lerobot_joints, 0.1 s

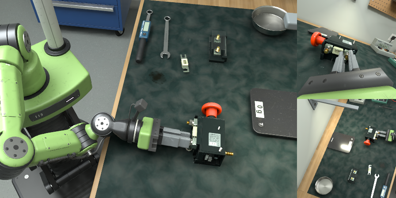R joints 28 94 54 121 -44 -43 35, 487 262 959, 72 69 -8, 63 -59 50, 17. Torso joints 227. Camera 739 -54 1672, -47 36 -80, 60 80 0
{"j1.pos": 27.6, "j2.pos": 94.0, "j3.pos": 54.0, "j4.pos": 121.0, "j5.pos": -44.5, "j6.pos": -43.3, "j7.pos": 34.7, "grip.pos": 18, "t1.pos": 227.0}

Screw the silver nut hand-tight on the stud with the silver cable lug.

{"j1.pos": 28.0, "j2.pos": 93.9, "j3.pos": 54.4, "j4.pos": 120.8, "j5.pos": -43.5, "j6.pos": -42.4, "j7.pos": 41.0, "grip.pos": 14, "t1.pos": 227.0}
